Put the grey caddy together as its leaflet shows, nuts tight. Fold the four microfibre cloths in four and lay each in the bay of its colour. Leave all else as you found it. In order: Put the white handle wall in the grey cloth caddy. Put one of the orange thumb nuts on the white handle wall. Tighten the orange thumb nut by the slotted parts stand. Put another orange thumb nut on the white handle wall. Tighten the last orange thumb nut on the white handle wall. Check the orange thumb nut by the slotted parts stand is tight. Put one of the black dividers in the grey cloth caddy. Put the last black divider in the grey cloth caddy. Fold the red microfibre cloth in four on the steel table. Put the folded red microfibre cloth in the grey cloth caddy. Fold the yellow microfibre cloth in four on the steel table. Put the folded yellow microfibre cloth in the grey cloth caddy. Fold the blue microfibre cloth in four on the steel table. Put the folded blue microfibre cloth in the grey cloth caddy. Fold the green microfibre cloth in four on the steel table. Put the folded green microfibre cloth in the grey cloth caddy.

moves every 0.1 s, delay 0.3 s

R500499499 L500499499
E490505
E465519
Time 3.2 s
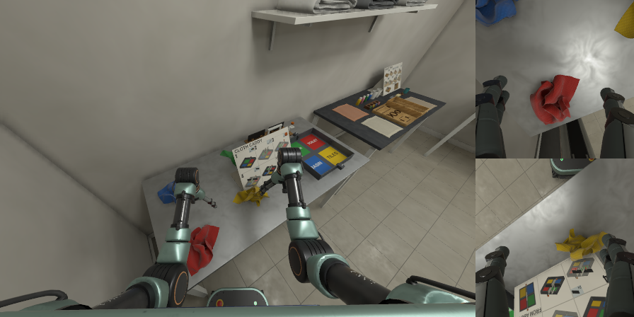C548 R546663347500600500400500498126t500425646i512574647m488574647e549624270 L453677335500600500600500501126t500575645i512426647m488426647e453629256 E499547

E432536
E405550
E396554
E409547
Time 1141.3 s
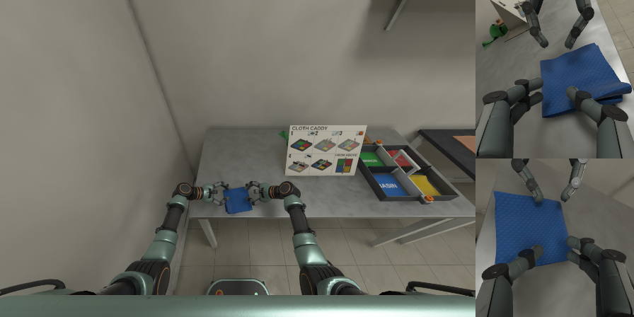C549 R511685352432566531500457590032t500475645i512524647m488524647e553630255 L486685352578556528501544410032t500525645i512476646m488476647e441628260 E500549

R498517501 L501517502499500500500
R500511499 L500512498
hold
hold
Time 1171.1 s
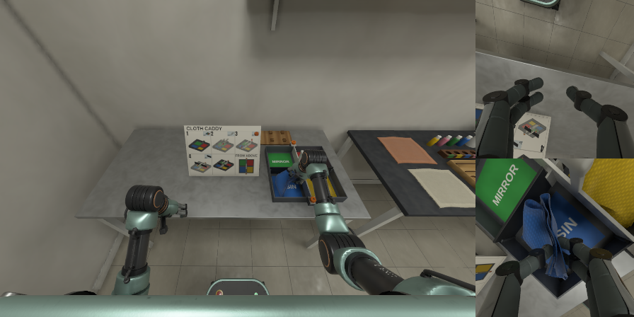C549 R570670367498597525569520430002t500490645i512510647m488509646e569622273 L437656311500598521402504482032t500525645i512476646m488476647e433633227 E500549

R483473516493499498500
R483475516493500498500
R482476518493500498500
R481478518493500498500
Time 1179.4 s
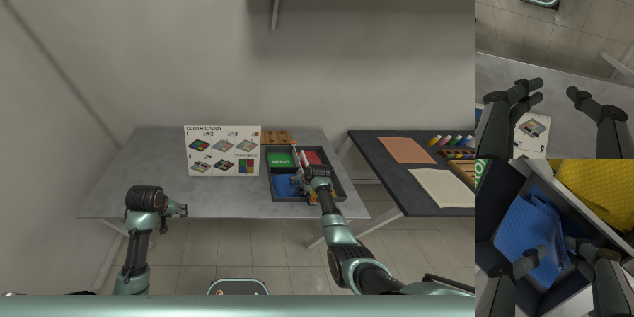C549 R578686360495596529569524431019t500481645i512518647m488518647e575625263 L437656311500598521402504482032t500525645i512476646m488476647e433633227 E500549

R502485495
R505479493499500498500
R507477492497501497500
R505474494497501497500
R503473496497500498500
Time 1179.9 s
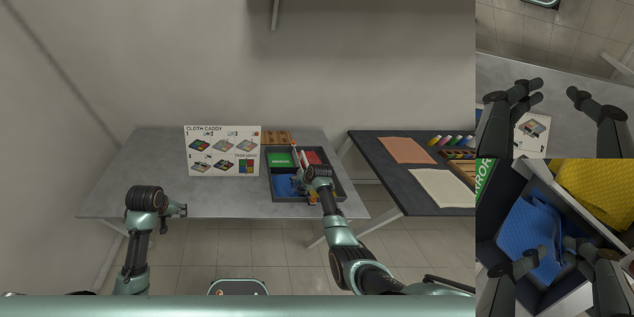C549 R578682359496595530569524432020t500481645i512518647m488518647e576626261 L437656311500598521402504482032t500525645i512476646m488476647e433633227 E500549

R500472499497499498500
R498474501497500499500
R496473504497500499500
R495474504497500500500
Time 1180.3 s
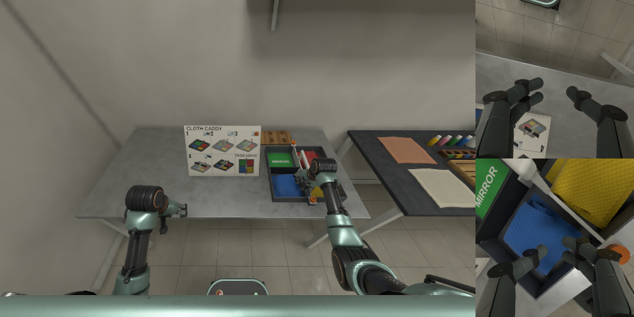C549 R580672357499597526569519430020t500481645i512518647m488518647e577625263 L437656311500598521402504482032t500525645i512476646m488476647e433633227 E500549

R495478504497499500500
R496484502
R498490501499500500500
R499496499
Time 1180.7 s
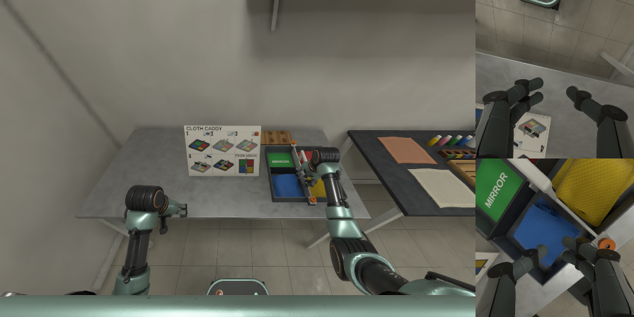C549 R579663358500597522569516430020t500481645i512518647m488518647e577623267 L437656311500598521402504482032t500525645i512476646m488476647e433633227 E500549

R500498499
hold
R499500500
R496504503499500500500
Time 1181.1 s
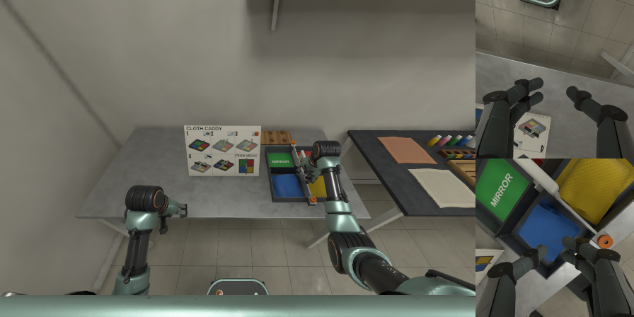C549 R578659359500598520570514430020t500481645i512518647m488518647e576622270 L437656311500598521402504482032t500525645i512476646m488476647e433633227 E500549

R492509507498500500500
R488513510498499501500
R486517512498499501500
R486517513498500501500
R485518513498500501500
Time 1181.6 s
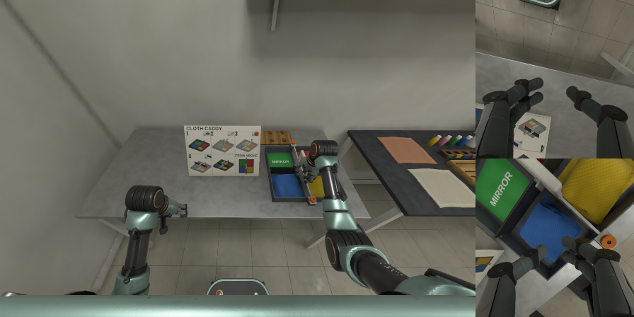C549 R576661361500598518570513429020t500481645i512518647m488518647e572621273 L437656311500598521402504482032t500525645i512476646m488476647e433633227 E500549

R485518513498500500500
R485518513498499500500
R486518512498499501500
R487520511498500501500
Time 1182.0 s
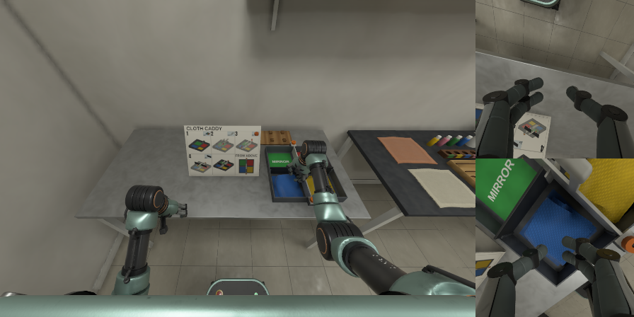C549 R570669366498599515570512430020t500481645i512518647m488518647e567618279 L437656311500598521402504482032t500525645i512476646m488476647e433633226 E500549

R490522508
R492524506
R494524505
R494524506
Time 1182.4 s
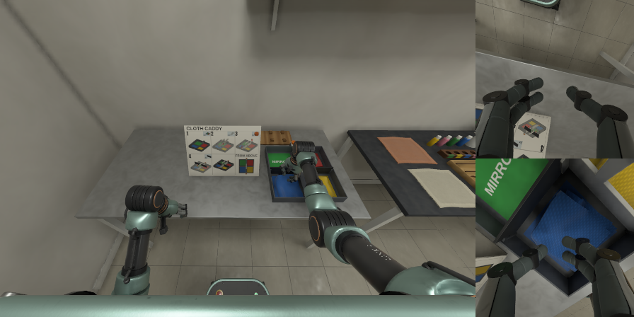C549 R565678372497599511570510429020t500481645i512518647m488518647e563613286 L437656311500598521402504482032t500525645i512476646m488476647e434633226 E500549

R494520504
R495515503
R498507501
hold
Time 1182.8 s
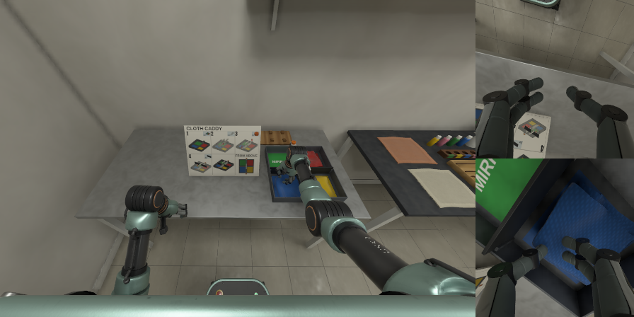C549 R562688374498599511570510429020t500481645i512518647m488518647e561608291 L437656311500598521402504482032t500525645i512476646m488476647e434633226 E500549

hold
R500501498
hold
R499501499
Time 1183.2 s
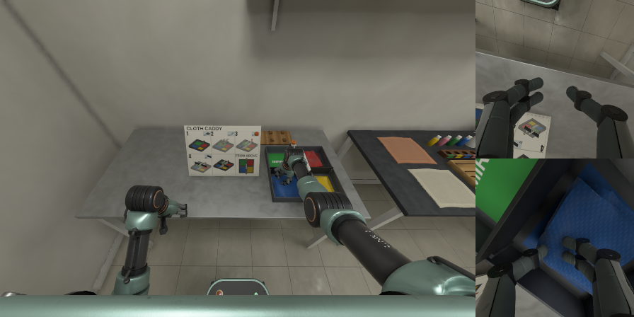C549 R561691375498599512570510429019t500481645i512518646m488518646e561606293 L437656311500598521402504482032t500525645i512476646m488476647e434633227 E500549

R498502500t500499501m500501501
R497503501
R497503501
R498503500500500500500i500502501m500502501
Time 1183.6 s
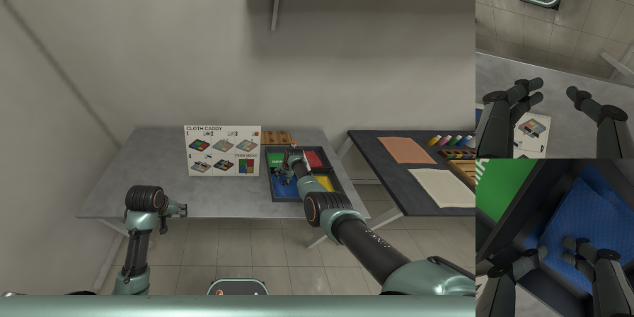C549 R561691376498599512570510429019t500481645i512518646m488517646e561605294 L437656311500598521402504482032t500525645i512476646m488476647e434633227 E500549

hold
Ri500502501
hold
hold
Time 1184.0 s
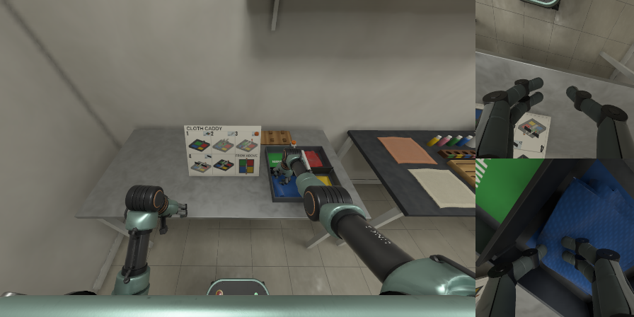C549 R560692376498599512570510430020t500480646i512517647m488518647e560602296 L437656311500598521402504482032t500525645i512476646m488476647e434633226 E500549

R501489498t500500499i500502500
R501478498501500500500m500502500
R503468495i500501500m500501500
R506464492501500501500i500499500m500500499
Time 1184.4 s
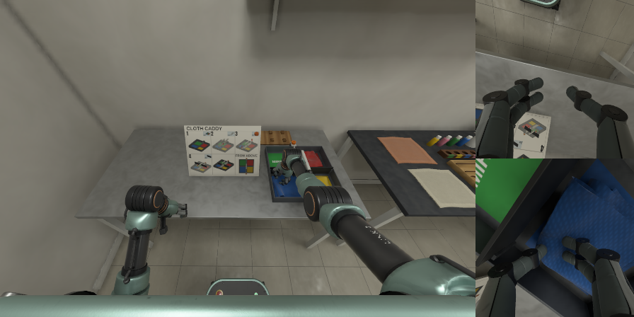C549 R560691376498599512570510430021t500480646i512518647m488518647e560604295 L437656310500598521402504482032t500525645i512476646m488476647e434633226 E500549

R509461490
R510462489501500501500m500499500
R510463489501500501500
R510464489501500501500
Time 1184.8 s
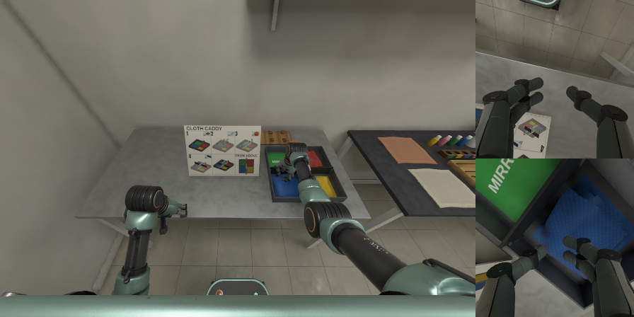C549 R562677374497599514570512430021t500480645i512519647m488519646e562612287 L437656311500598521402504482032t500525645i512476646m488476647e434633226 E500549

R509469490
R506476492500500501500
R504487495
hold
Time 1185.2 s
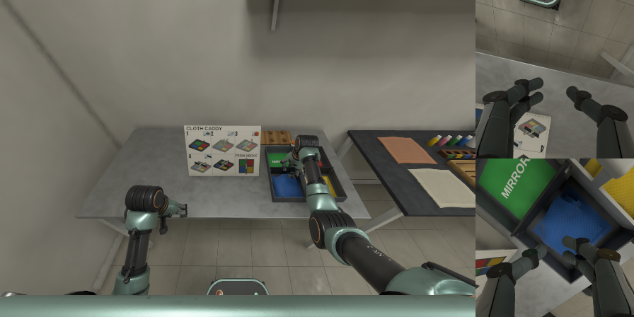C549 R565663370496599516570514430021t500480645i512518647m488518647e565616282 L437656311500598521402504482032t500525645i512476646m488476647e433633226 E500549

hold
hold
hold
hold
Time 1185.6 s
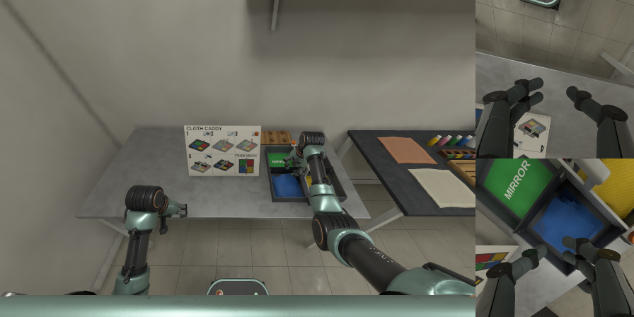C549 R567660369495599515570514430021t500480645i512518647m488518647e567616282 L437656311500598521402504482032t500525645i512476646m488476647e433633226 E500549

R500496499 L500497499
R500490499e500490501 L500491499e500491501
R500481499e500481501 L500482499e500482501
R500474499e500475501 L500474499e500476502
R500473498e501476501 L500473498e500477503
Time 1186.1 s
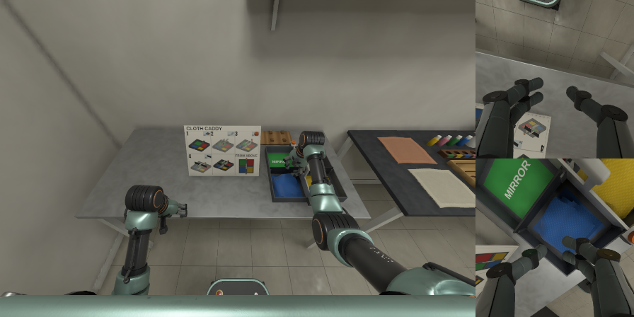C549 R567659369495599515570514430021t500480645i512518647m488518647e567616282 L437656311500598521402504482032t500525645i512476646m488476647e433633227 E500549

R500473499e501476502 L500473499e500478503
R500478500e500477501 L500479499e500478501
R500487500e500481500 L500487500e500482499
hold
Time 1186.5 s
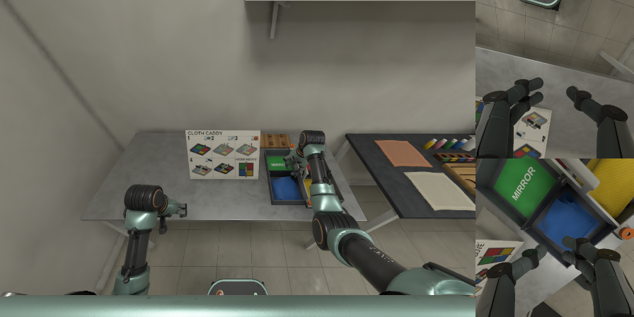C549 R567659369495599515570514430021t500480645i512518647m488518647e567617282 L437655310500598521402504482032t500525645i512476646m488476647e433634227 E500549

R500499498
L500499498
hold
hold
